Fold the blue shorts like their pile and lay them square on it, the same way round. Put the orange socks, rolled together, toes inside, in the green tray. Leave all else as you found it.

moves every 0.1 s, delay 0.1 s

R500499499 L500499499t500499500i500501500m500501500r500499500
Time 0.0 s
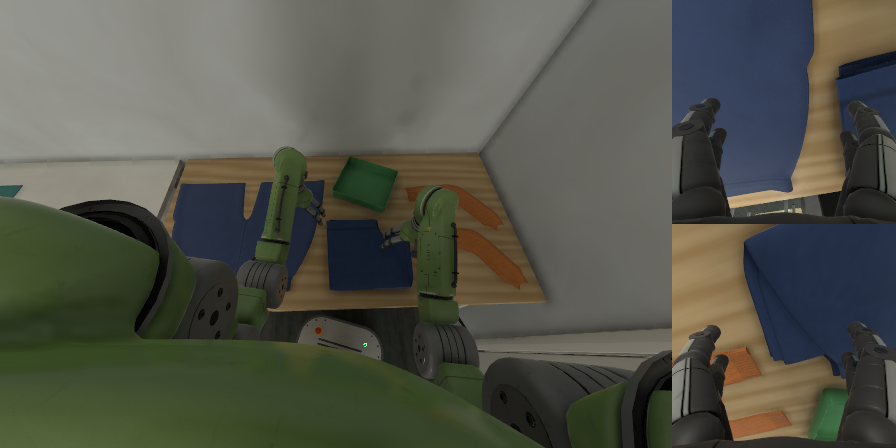C561 R557672326500600500403500526126t518426647i518574647m482574647r482426647e551625251 L468672358500600500597500474126t518574647i518426647m482426647r482574647e457626283

R501499503500502500500t500506500i500494500m500494500r500506500 L503499494500501500500t500494500i500506500m500506500r500494500
R503499509500504500500t500512500i500489500m500489500r500511500 L507499487500504500500t500488500i500512500m500512500r500488500
R505499514500506500500t500511500i500489500m500489500r500511500 L511499480500506500500t500489500i500512500m500512500r500488500
R507498518500507500500t500509499i500490499m500490499r500510499 L515499476500507500500t500491500i500511500m500511500r500489500
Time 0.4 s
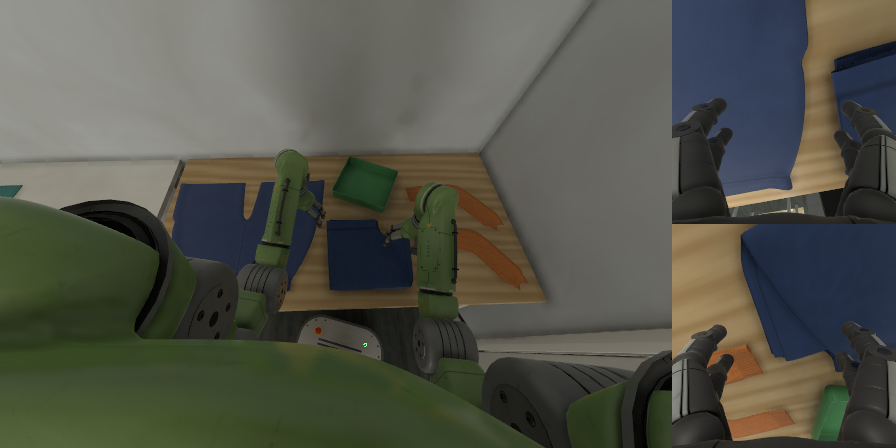C561 R558671330500600500405500531111t518437647i518563647m482563647r482437647e551625255 L470671353500600500595500470110t518563647i518437647m482437647r482563647e457626279

R508498522500508500500t500506500i500489500m500489500r500511500 L518499472500509500500t500494500i500511500m500511500r500489500
R508498525501510500500t500505500i500489500m500489500r500511500 L520498468500510500500t500495500i500511500m500511500r500489500
R509498526501511500500t500505500i500488500m500488500r500512500 L521498465499511500500t500495500i500511500m500511500r500489500
R509498527501511500500t500507500i500489500m500489500r500511500 L521498464499511500500t500493500i500511500m500511500r500489500
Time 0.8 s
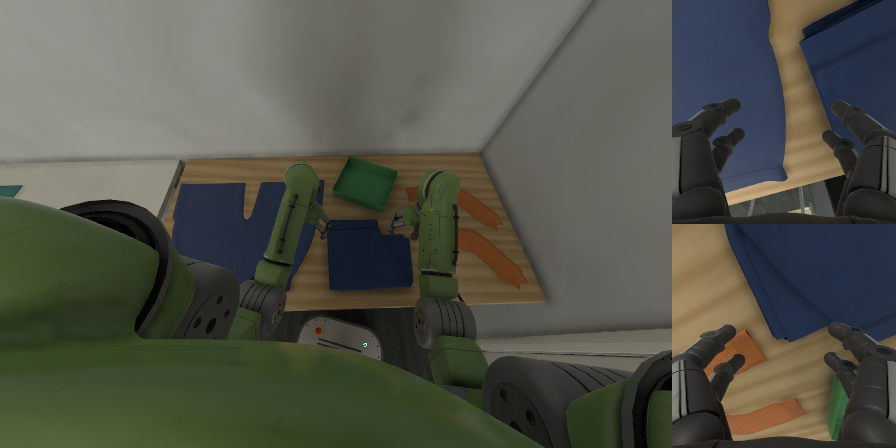C561 R562671341500600500410500544090t518444647i518550647m482550647r482450647e553623265 L479671340499600501590501456089t518556647i518450647m482450647r482550647e456627268

R509498528501511500500t500508500i500489500m500489500r500511500 L521499465499511499500t500492500i500511500m500511500r500489500
R509498527501511500500t500508500i500489500m500489500r500511500 L521499465500510499500t500491500i500511500m500511500r500489500
R510497527501510500500t500508500i500495500m500495500r500505500e503496514 L521499465499510500500t500491500i500505500m500505500r500495500e492502482
R509497527500510500500t500509500i500495500m500495500r500505500e506488526 L521498465499511500500t500491500i500504500m500504500r500496500
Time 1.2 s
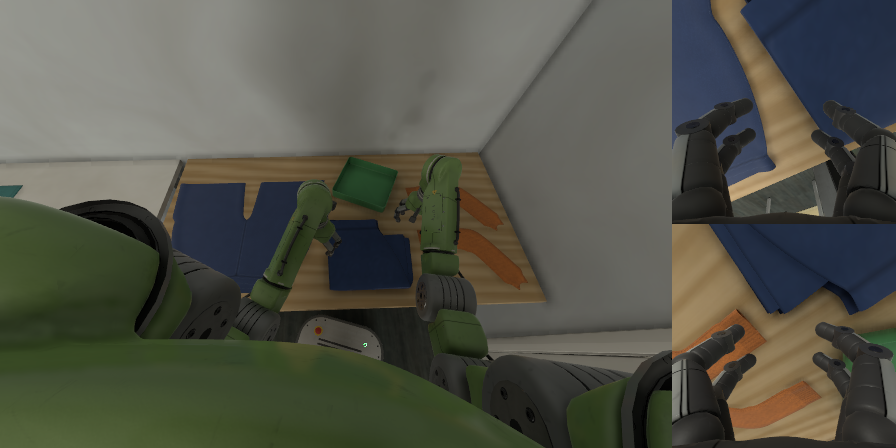C561 R566670353500600500418499558068t518454647i518538647m482538647r482462647e555620277 L488670325499600501582501443067t518545647i518462647m482462647r482538647e453626259

R509498527500511500500t500509500i500498500m500498500r500502500 L521498465499511499500t500492500
R509497528501511499500t500502500i500493499m500493499r500507499 L521498465499511499500t500498500i500508499m500508499r500492499
R509498527501511499500t500510498i500480496m500480496r500520496 L521499465499511500500t500490498i500520496m500520496r500480496
R509497527501511500500t500502500i500498500m500498500r500502500 L522499465499511500500t500497499i500503499m500503499r500497499
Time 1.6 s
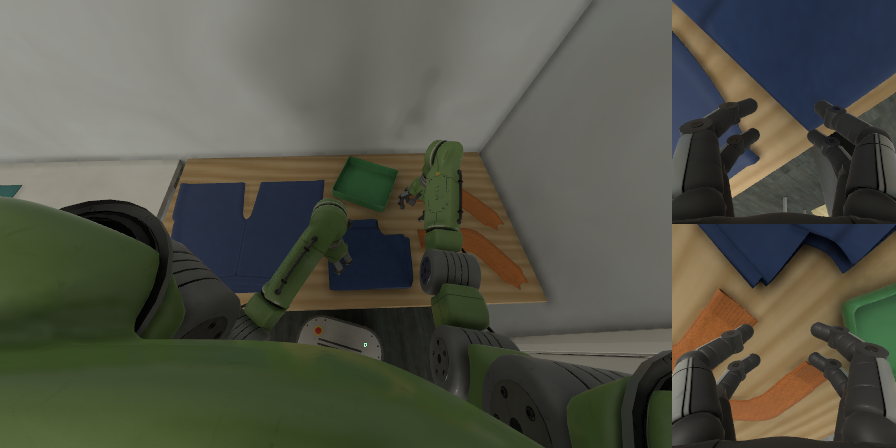C561 R570669365500600499429501570052t518462646i518530646m482530646r482470646e558614289 L497669311499600501571501430051t518537647i518470646m482470646r482530646e448625254

R509498525501510500500t500502500i500506501m500506501r500494501 L521499466499510499500t500499500i500494501m500494501r500506501
R508498522501509500500 L518499470499509499500
R506498519501508500500 L515499474499508500500
R505498516501506500500 L513499478500506500500
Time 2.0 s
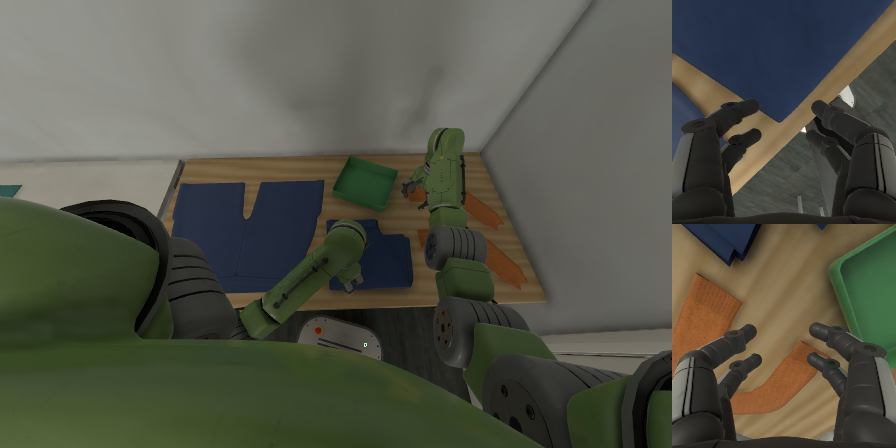C561 R573669375500600500439500579055t518465646i518535647m482535647r482465647e560607299 L505669298499600500561501421055t518536647i518465647m482465647r482535647e444624253

R503498510501504500500 L509499486500504499500
R501499503 L504499493i500499500m500499500r500501500
hold
R500499499
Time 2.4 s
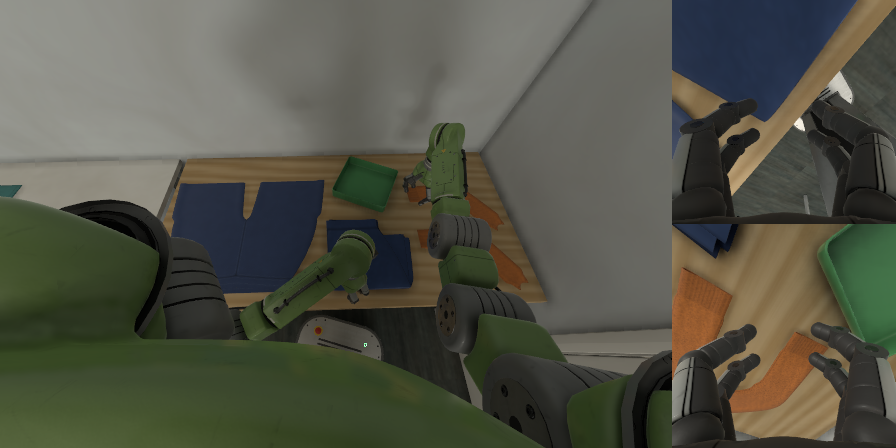C561 R574669378500600500442500581055t518465646i518536647m482536647r482464647e561605301 L507669294500600500558500419056t518536647i518464647m482464647r482536647e443623254

L499500500
hold
hold
hold
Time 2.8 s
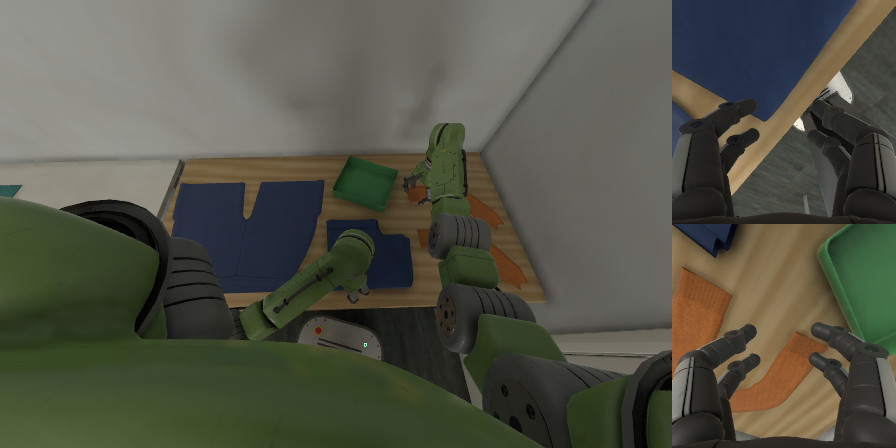C561 R574669378500600500442500581055t518465646i518536647m482536647r482464647e561605302 L507669295500600500558500419056t518536647i518464647m482464647r482536647e443623254

R499498498
hold
hold
hold
B501502504
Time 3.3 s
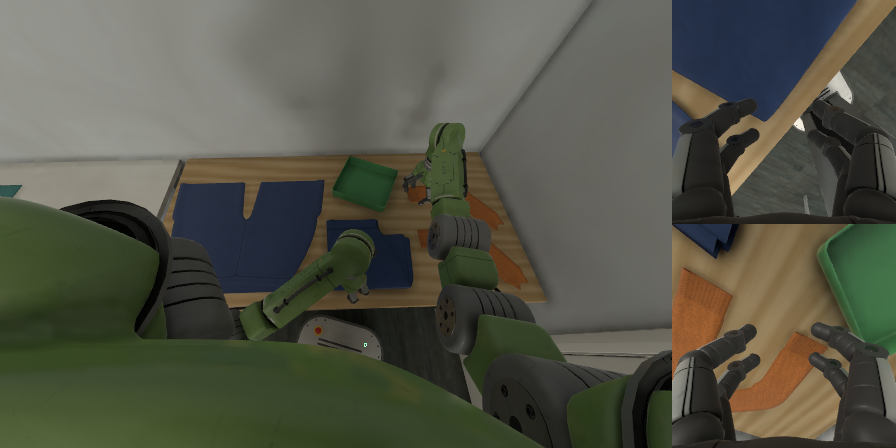C561 R574668378500600500442500581055t518465646i518536647m482536647r482464647e561605301 L507669295500600500558500419056t518536647i518464647m482464647r482536647e444623254

B505508515
B510517531
R497500501 B514526546
R495500503499500499500 B517533557
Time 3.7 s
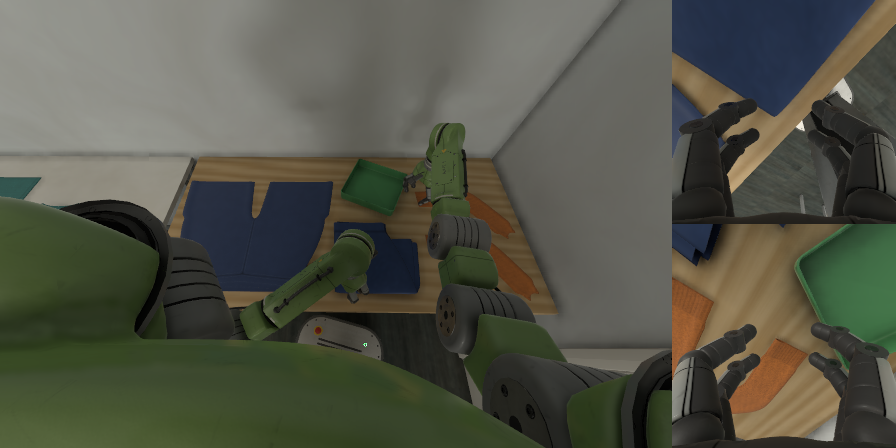C561 R573669379499600501442499581055t518464646i518536647m482536647r482464647e558605303 L506669296500600501558501419056t518536647i518464647m482464647r482536647e441623255

B519537566
B521540571
B521541573
R501498496 B520540571
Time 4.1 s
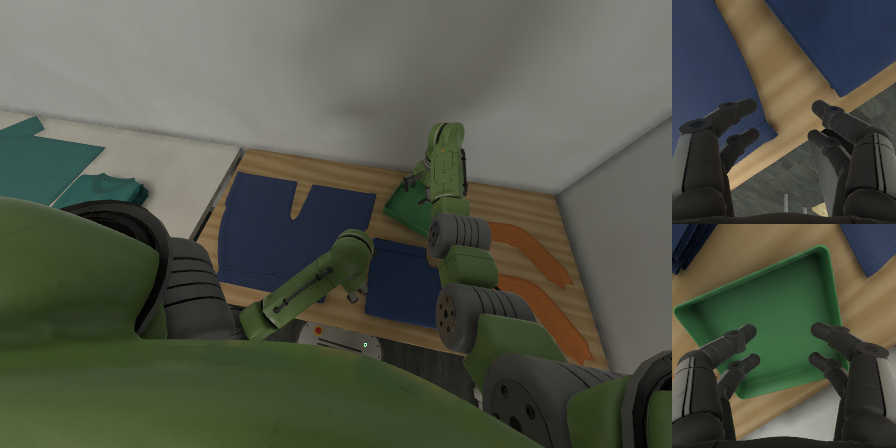C561 R574669377500600500442500581055t518464646i518536647m482536647r482464647e561605301 L507669294500600500558500419056t518536647i518464647m482464647r482536647e443623253

B518537566
B516531556
B513525545
B509517531
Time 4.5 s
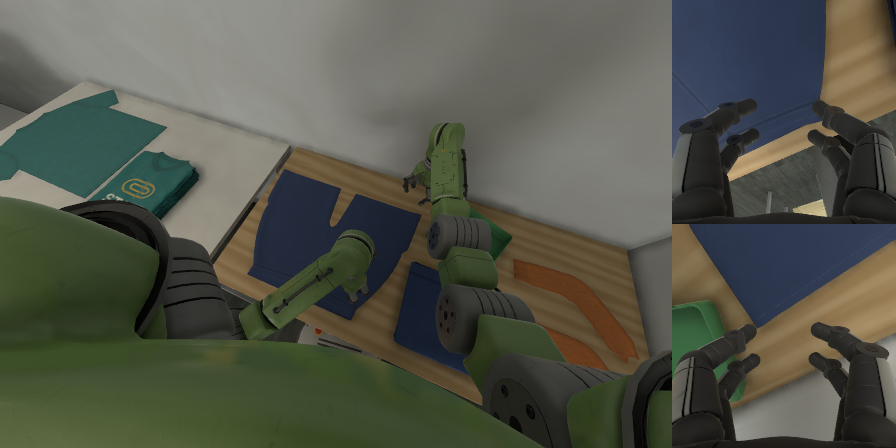C561 R575668377500600500442501581055t518464646i518536647m482536647r482464647e562605300 L507669294501600500558500419056t518536647i518464647m482464647r482536647e445623253

B505508515
hold
hold
hold
